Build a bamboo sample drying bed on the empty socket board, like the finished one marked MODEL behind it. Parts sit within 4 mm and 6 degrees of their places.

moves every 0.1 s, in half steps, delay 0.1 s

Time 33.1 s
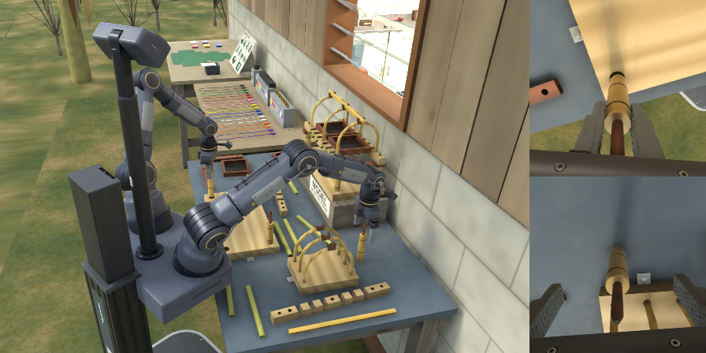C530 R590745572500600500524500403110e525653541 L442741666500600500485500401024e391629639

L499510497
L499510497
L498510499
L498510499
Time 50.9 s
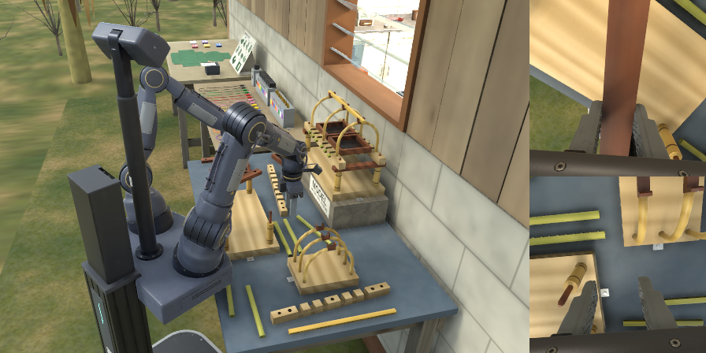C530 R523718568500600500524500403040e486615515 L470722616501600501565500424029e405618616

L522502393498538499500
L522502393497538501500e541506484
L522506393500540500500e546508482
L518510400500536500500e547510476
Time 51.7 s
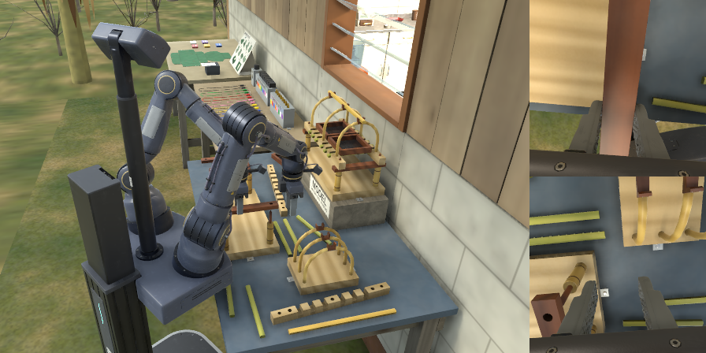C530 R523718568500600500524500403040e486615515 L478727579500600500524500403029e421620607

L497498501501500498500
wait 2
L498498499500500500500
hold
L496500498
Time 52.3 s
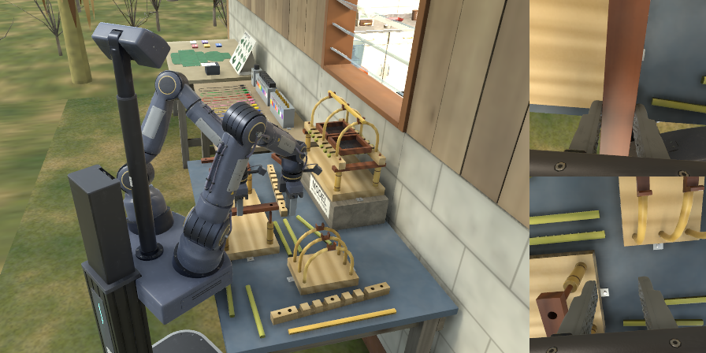C530 R522718568500600500524500403040e486615515 L478727579501600500524500403029e422620607

L496504500
L496508500499500502500
L496510500
L498510499
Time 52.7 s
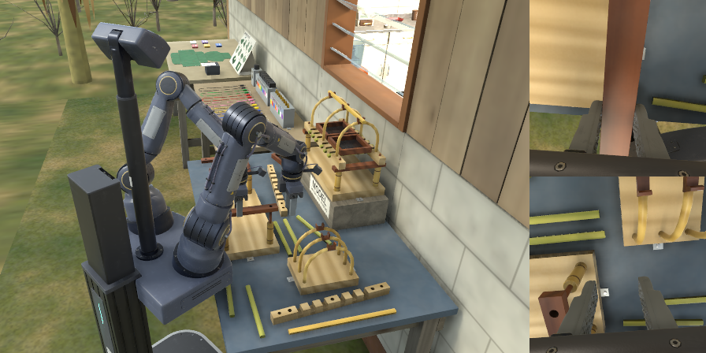C530 R522718568500600500524500403040e486615515 L477729579500600500524500403029e423620607

L498510499
L498510499
L496510498
L498510499
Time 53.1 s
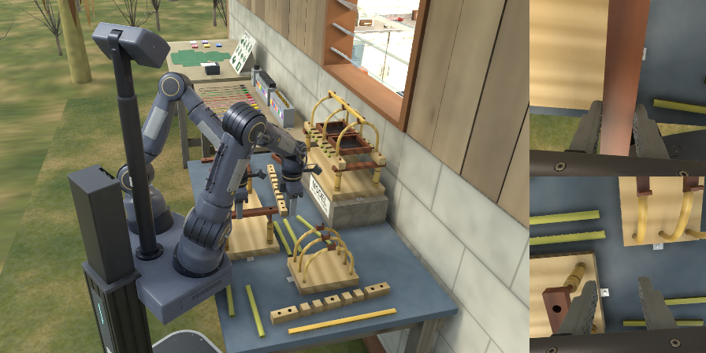C530 R522718568500600500524500403040e486615515 L477731579499600500524500403029e425621607

L498510499
L497510501
L497510501
L498510499
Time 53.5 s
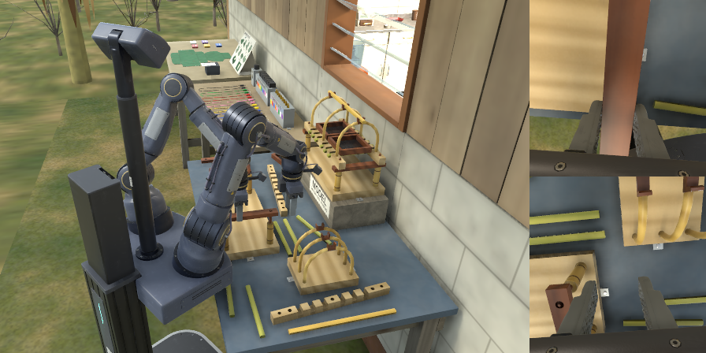C530 R522718568500600500524500403040e486615515 L477734579499600500524500403029e426622606

L498510499
L497510501
L497510501
L498510499
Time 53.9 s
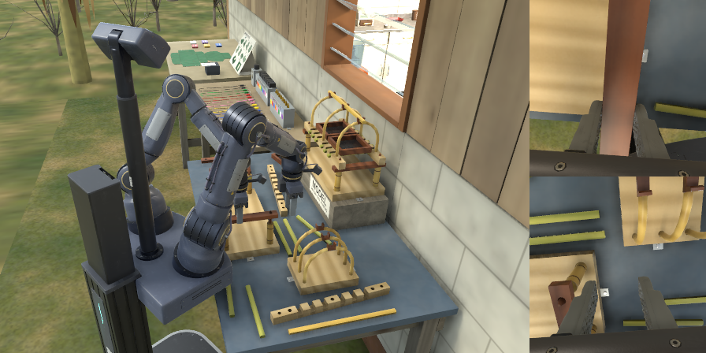C530 R522718568500600500524500403040e486615515 L477736579499600500524500403029e428623606

L496510498
L496510498
L498510499
L498510499
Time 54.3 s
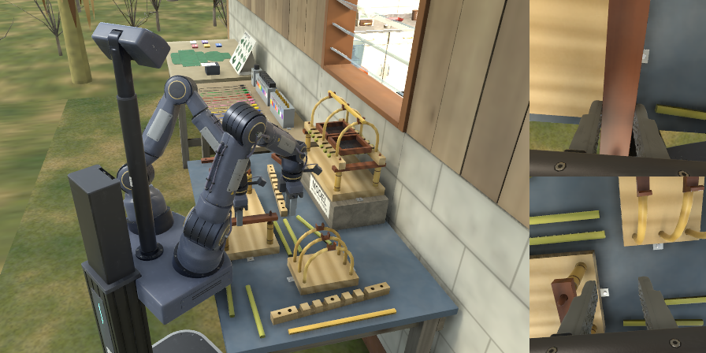C530 R522718568500600500524500403040e486615515 L477739579499600500524500403029e429624606

L498510499
L497510501
L497510501
L497510501
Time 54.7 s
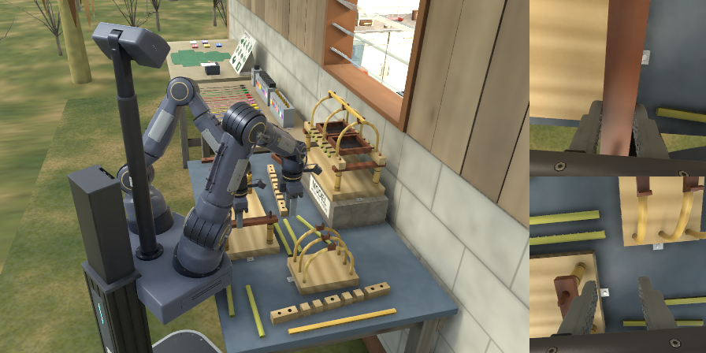C530 R522718568500600500524500403040e486615515 L477741579499600500524500403029e431625605

L498510499
L498508499
hold
L496500500500500500500
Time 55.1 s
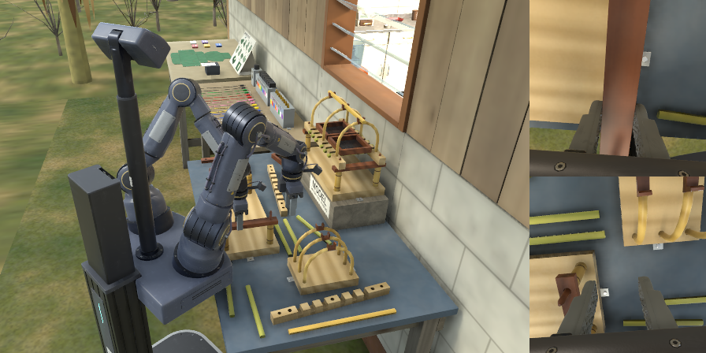C530 R522718568500600500524500403040e486615515 L477743579500600500524500403029e433625605

hold
L498500499
hold
L498500499500500500513
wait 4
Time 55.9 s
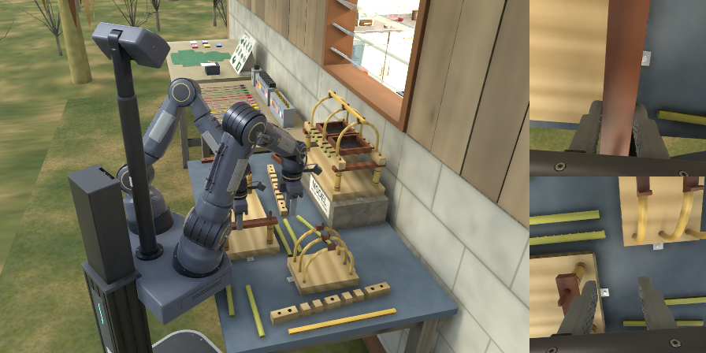C530 R522718568500600500524500403040e486615515 L477743579500600500524500403029e432625605

hold
hold
hold
hold
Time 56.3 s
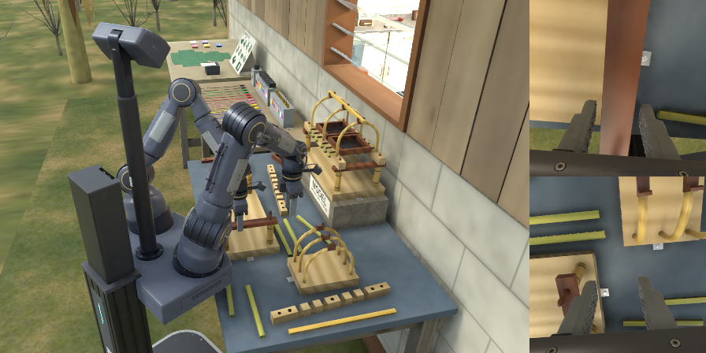C530 R522718568500600500524500403040e486615515 L477743579500600500524500403042e433625605

hold
L498494499
L498478499
L497458501
L497436501
L497428501
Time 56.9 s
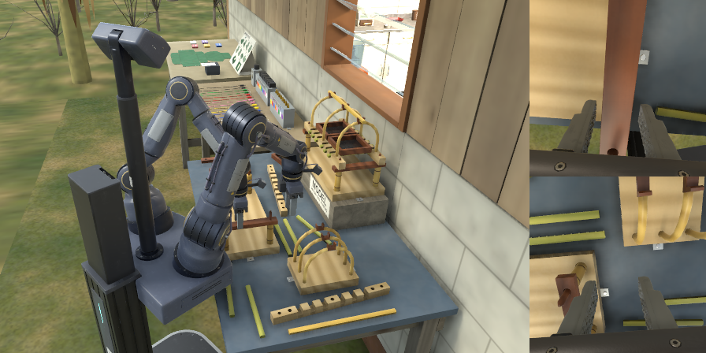C530 R522718568500600500524500403040e486615515 L477739579500600500524500403042e430624605

L498440499
L498460499
L498480499
hold
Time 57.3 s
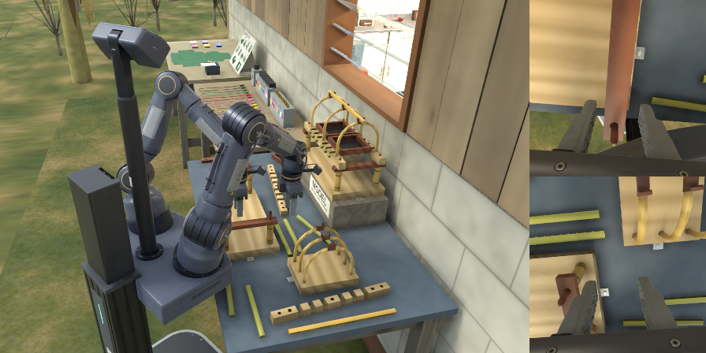C530 R522718568500600500524500403040e486615515 L477727579500600500524500403042e422620607

hold
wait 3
L495500502
hold
L497500501
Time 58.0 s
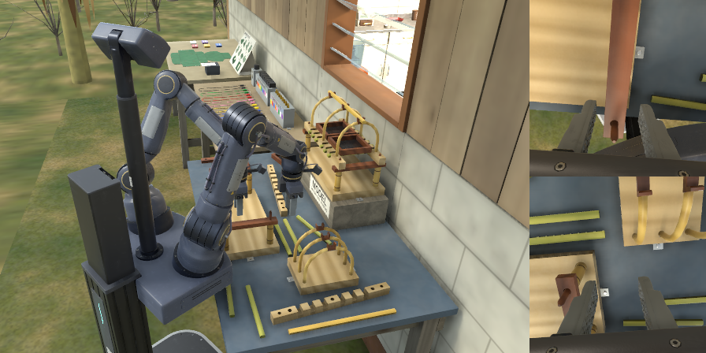C530 R522718568500600500524500403040e486615515 L477726579500600500524500403042e421620607

hold
hold
B500501499
B502508491
B506519479
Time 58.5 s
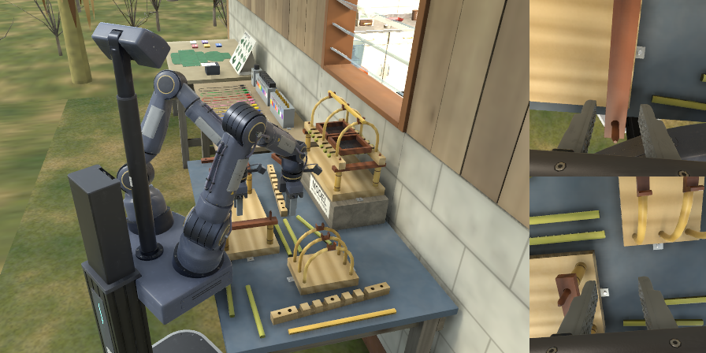C530 R522718568500600500524500403040e486615515 L477726579500600500524500403042e421620607

B510531466
R495498506500500500500 B513541455
B516550445
B519557437
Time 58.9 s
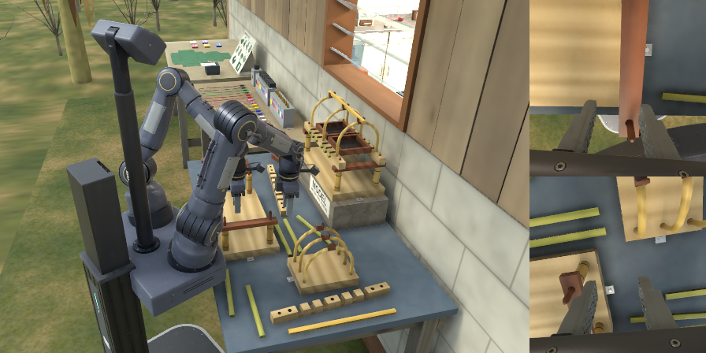C530 R519718569500600500515500401040e478615520 L475726584500600500515500401042e422620617

B520561432
B521563429
B521561431
B520558435
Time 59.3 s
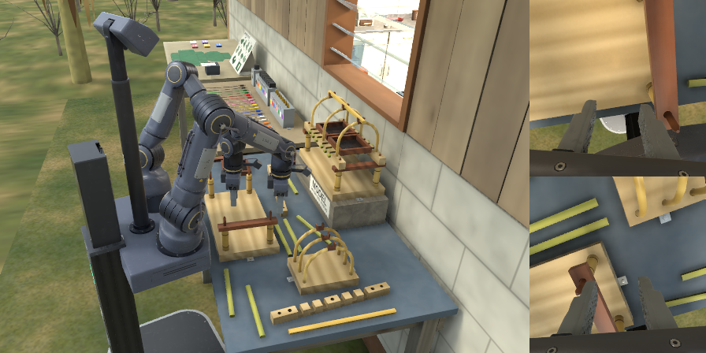C530 R513718572500600500496500400040e462615532 L472726596500600500495500400042e426620638

B517552442
B515546448
B511535461
B508524473
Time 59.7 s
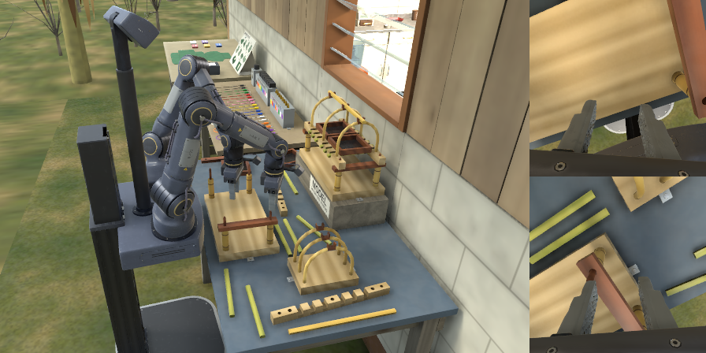C530 R507718576500600500478500402040e451615545 L472726607500600500478500403042e434620656

B504512485
hold
hold
hold
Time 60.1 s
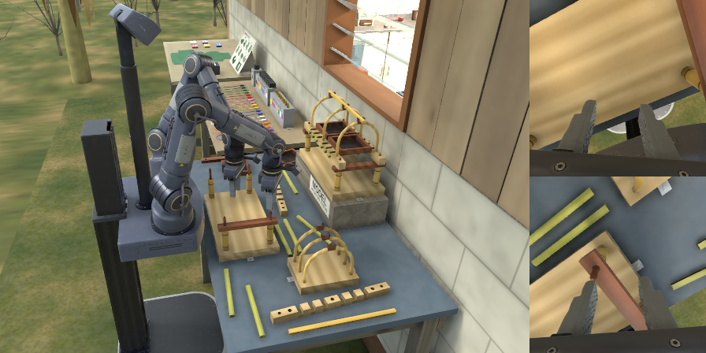C530 R506718577500600500473500404040e448615549 L472726609500600500472500404042e437620660

hold
R500498500500500500496 L497500505
R510498483500496500500 L493504523500498500500
R525498465501490498500 L491510547500496500500
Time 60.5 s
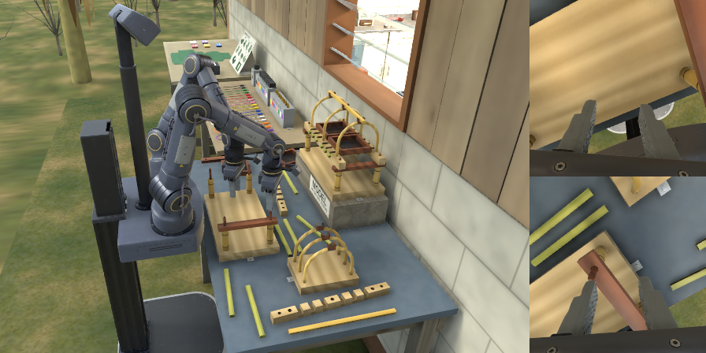C530 R506718577500600500473500404040e448615549 L472726609500600500472500404042e437620660

R542498444503484499500 L489514575500494500500
R554498428503482499500 L487520593500492500500
R561498418503480499500 L486522604500490500500
R560498420503478499500 L484522603500490500500
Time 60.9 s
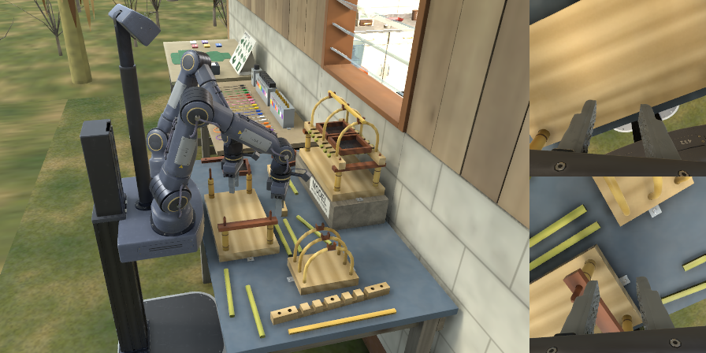C530 R515718565500600502482502402036e451616547 L470729623500600500477500403042e433618668

R561500418503478499500 L484522605500490500500
R560504420503478499500 L484522603501490498500
R561510418503478499500 L484522603501490498500
R559516422503478499500 L484522603500490500500
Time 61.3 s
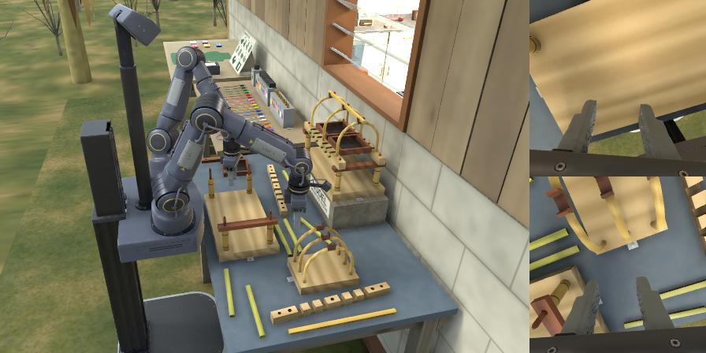C530 R528718548500600505498505400036e460621544 L467735645500600499484499401042e426617678

R559522422503478499500 L484522605502490501500
R556528424503480499500 L484522603502492501500
R555540426503480499500 L484522603500490500500
R552550432503480499500 L486524604500490500500
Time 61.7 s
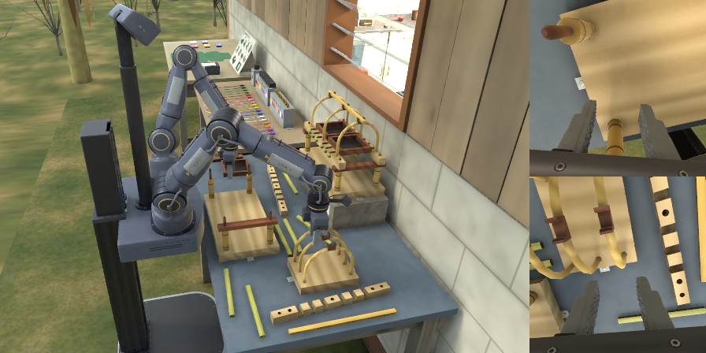C530 R541723532498600507514507401036e473630540 L464739667500600499491499400042e421618686

R547562438503482499500 L486522604503490499500
R540572448503484499500 L485522601503490499500
R532584460503488499500 L484522603500490500500
R524592472501490498500 L486522604500492500500
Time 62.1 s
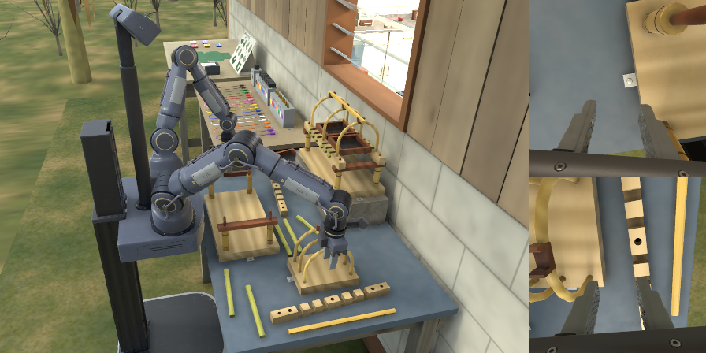C530 R552736518497600509527510404036e485645534 L462745689500600500498500400042e419620693

R517596484 L485522606500490500500
R508592493500496500500 L485522601501490498500
R502574501 L485522601503490499500
R499554502 L485524606502490501500
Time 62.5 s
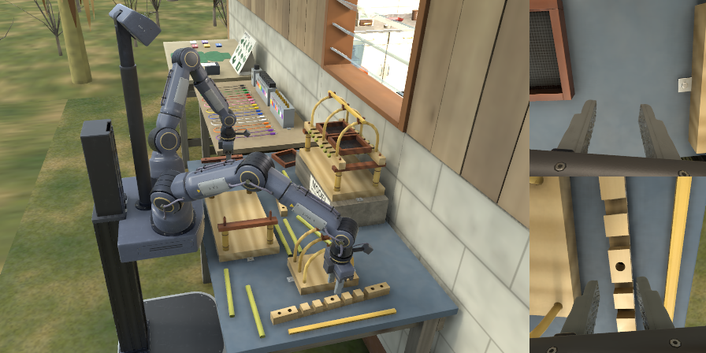C530 R556756514496599510532511406036e493660530 L459750711500600499505499400042e419624701

R496524503 L486524604500490500500
R497506501 L485524601500492500500
L485524601501492498500
L486524600503490499500
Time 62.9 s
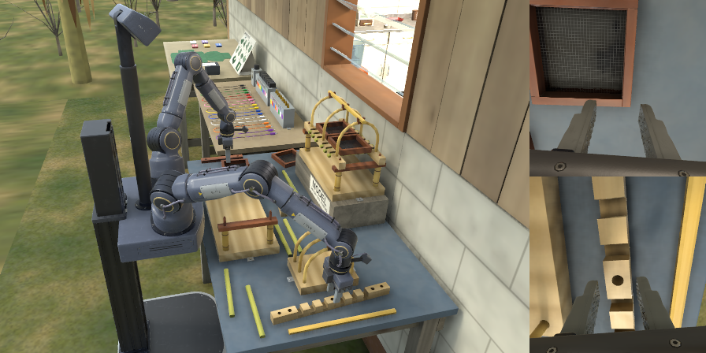C530 R556764514496599510533511406036e495664530 L456755734500600499512499401042e419631710

L486526600502490501500
L486528600500490500500
L486530600501490498500
L485532597501492498500
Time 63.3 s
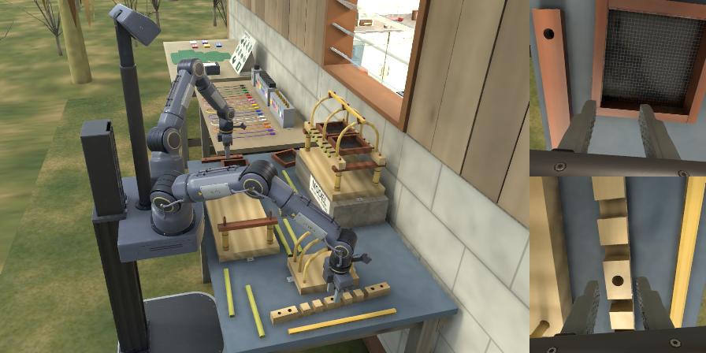C530 R556764514496599510533511406036e495664530 L453761755500600499519499402042e420641720

L490530573500494500500
L493526548502496501500
L496514522
hold
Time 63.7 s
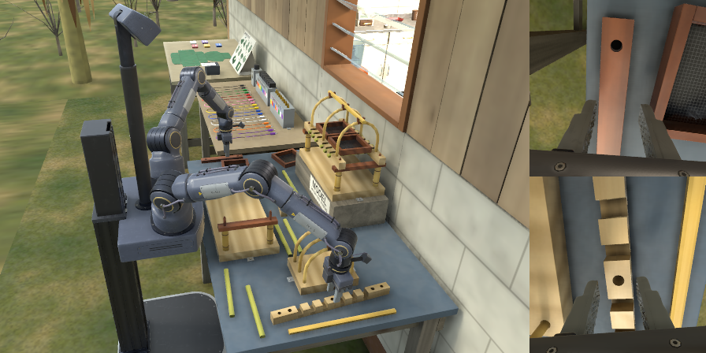C530 R556764514496599510533510406036e495664530 L451767771500600499524499403042e420652728

hold
hold
hold
hold
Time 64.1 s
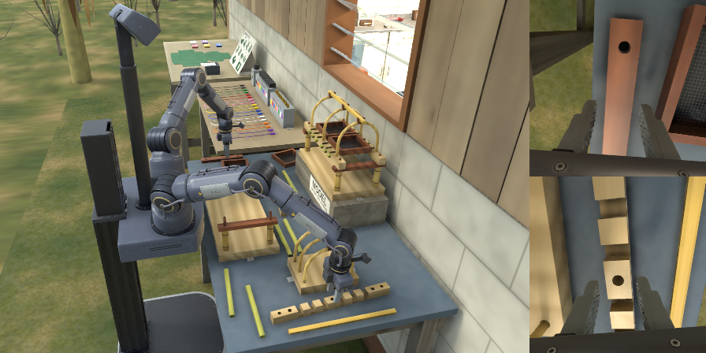C530 R556764514496599510533510406036e495664530 L451768772500600500524500403042e420652728

L499498497
hold
L499498497
hold
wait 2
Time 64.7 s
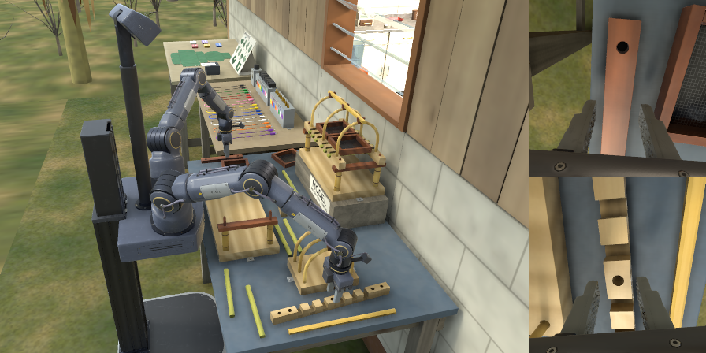C530 R556764514496599510533510406036e495664530 L451768772500600500524500403042e420652728

L500512500500498500500
L502526501
L500532500
L497526501501500498500
L498516499
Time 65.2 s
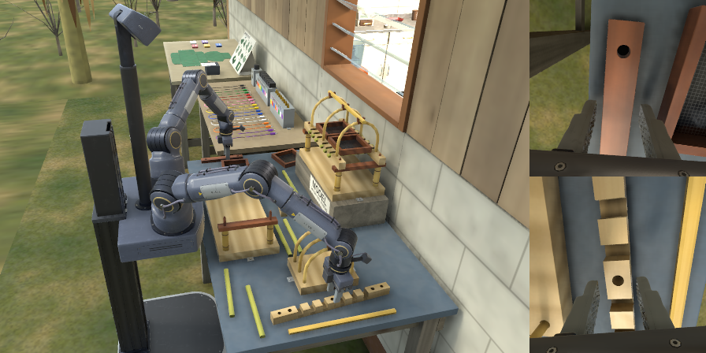C530 R556764514496599510533510406036e495664530 L451772772500600500525500403042e422655729

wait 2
L498498499500500500460
L498498499500500500460
L498498499500500500460
hold
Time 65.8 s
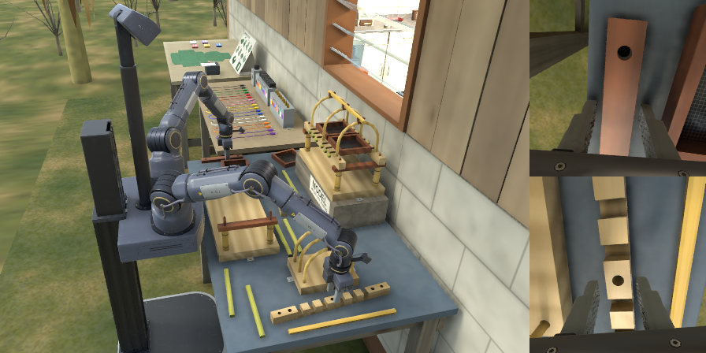C530 R556764514496599510533510406036e495664530 L451775772500600500525500403042e422656730

hold
L498498499500500500470
hold
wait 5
L499474497
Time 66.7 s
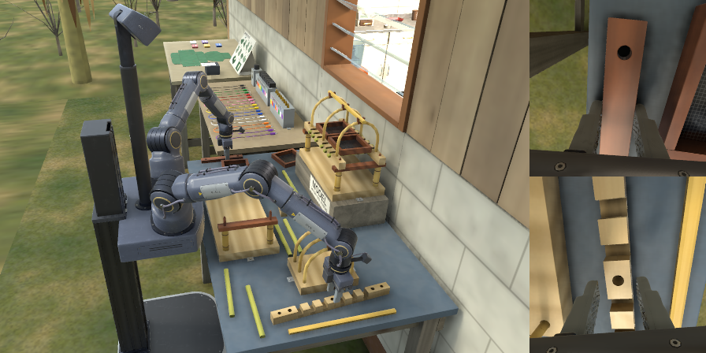C530 R556764514496599510533510406036e495664530 L451775772500600500525500403029e422656730

L501450489
L505432461
L510428432
L514430414
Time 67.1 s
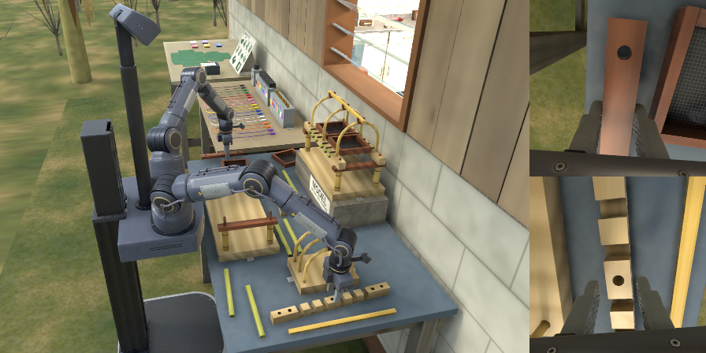C530 R556764514496599510533510406036e495664530 L452766769501600500525500403029e421649726

L515440408
L516448401
L517452399
L514454400
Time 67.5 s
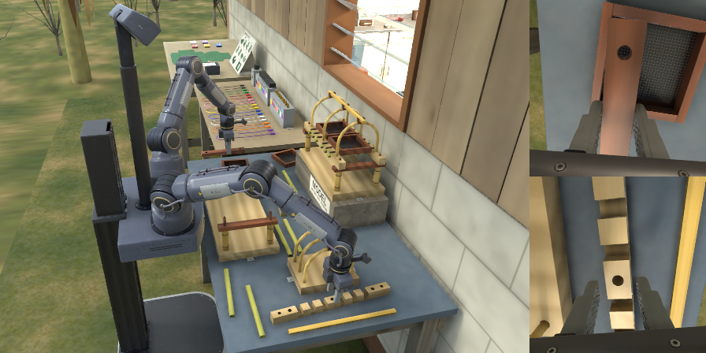C530 R556764514496599510533510406036e495664530 L456753749501600500525500403029e419634714

L516454401
L517456399
L517458399
L515460399500500500500
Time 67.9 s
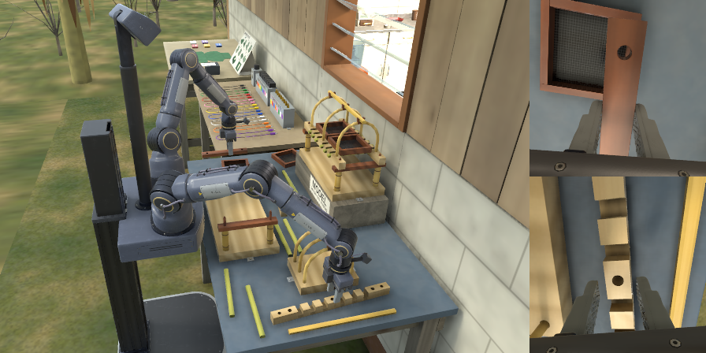C530 R556764514496599510533511406036e495664530 L459744728501600500525500403029e416625702

L516458397
L517460399
L517460398
L517462399
